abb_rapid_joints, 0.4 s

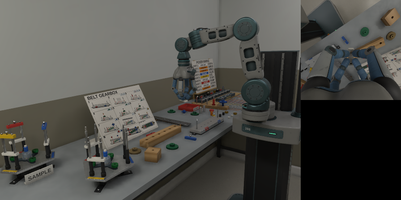R joints -9 88 4 104 0 72 -4, 290 -304 243, 0 0 -100, 27 -96 0, 17, tips 0 -18 154, 18 0 155, 0 18 155, -18 0 155. Torso joints 586. Base. Camera 1284 346 492, -73 -65 -22, -66 75 -4
MoveAbsJ [-9.3,87.9,3.7,103.7,0.3,72.4,-4.4], vmax, fine, tool0;
g_MoveTo 17.2;
Set_thumb [0.0,-17.8,154.1];
Set_index [18.4,0.0,155.3];
Set_middle [0.0,18.4,155.2];
Set_ring [-17.9,0.0,154.8];
Set_torso [585.6];
Set_base [0.0,0.0,0.0];

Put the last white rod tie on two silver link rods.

MoveAbsJ [-9.4,87.9,3.7,103.7,0.3,72.4,-4.4], vmax, fine, tool0;
g_MoveTo 1.7;
Set_thumb [0.0,5.7,139.2];
Set_index [-18.0,0.0,127.9];
Set_middle [0.0,-18.1,126.9];
Set_ring [18.6,0.0,126.9];
Set_base [128.3,-0.2,-0.2];
